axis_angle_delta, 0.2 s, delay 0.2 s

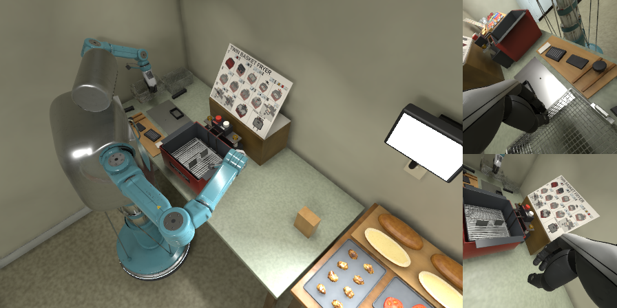R 442 -319 1132, 0 0 -100, 64 77 0, 18, tips 16 30 125, 22 63 125, 4 63 125. L 317 569 923, -7 25 -97, -25 93 26, 0, tips 15 -40 123, 21 -51 124, 5 -52 125. Base. Camera 107 -951 2139, 27 56 -78, 89 -45 -1

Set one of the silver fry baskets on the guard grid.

right position: 0.0 0.0 0.0; gripper: 1.8; thumb: 0.0 -0.1 0.0; index: 0.0 0.0 0.0; middle: 0.0 0.0 0.0
left position: 0.6 -7.1 3.8; rotation: 0.99 0.02 -0.15 0.2; thumb: 0.8 -4.6 -3.2; index: -0.2 2.8 -1.8; middle: 0.0 1.7 -1.1
base: 0.0 0.0 0.0
